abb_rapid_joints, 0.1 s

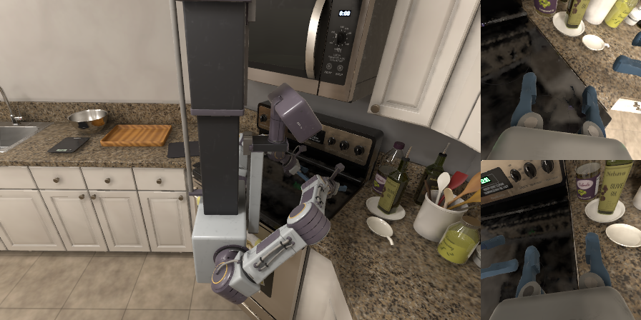R joints 135 -3 70 87 24 5 -33, 435 186 195, 56 71 -42, 79 -62 0, 72. L joints 164 78 67 142 83 -1 -28, 356 294 167, 81 -3 -59, -4 -100 0, 72. Torso joints 400. Base. Camera 53 -670 794, 1 87 -50, 100 0 1
T_ROB_R: MoveAbsJ [134.8,-3.2,69.8,86.7,24.2,4.9,-33.1], vmax, fine, tool0;
T_ROB_R: g_MoveTo 72.0;
T_ROB_L: MoveAbsJ [163.8,77.7,67.1,142.5,83.1,-0.6,-27.6], vmax, fine, tool0;
T_ROB_L: g_MoveTo 72.0;
Set_torso [399.8];
Set_base [0.0,0.0,0.0];

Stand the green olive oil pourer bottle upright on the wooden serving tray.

T_ROB_R: MoveAbsJ [135.0,-3.2,69.9,86.5,24.3,4.6,-33.1], vmax, fine, tool0;
T_ROB_L: MoveAbsJ [164.0,77.3,67.2,142.2,83.2,-0.9,-27.6], vmax, fine, tool0;
